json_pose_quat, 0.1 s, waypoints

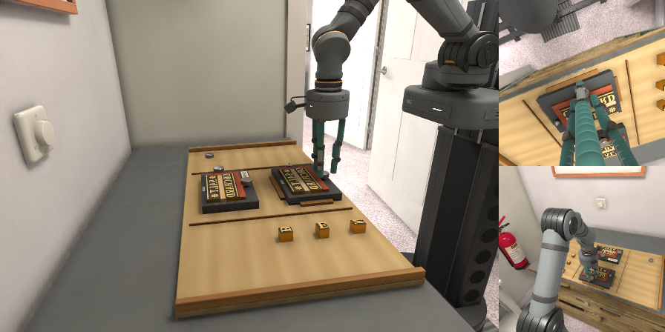R 506 170 867, 0 0 -100, -37 93 0, 37. Base. Camera 800 900 1182, -13 -92 -37, -99 15 -3
{"arm": {"position": [0.506, 0.170, 0.867], "rotation": [0.001, 0.188, -0.982, -0.001], "gripper": 0.037}, "base": [0.000, 0.000, 0.000]}

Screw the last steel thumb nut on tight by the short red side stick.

{"arm": {"position": [0.528, 0.147, 0.881]}}
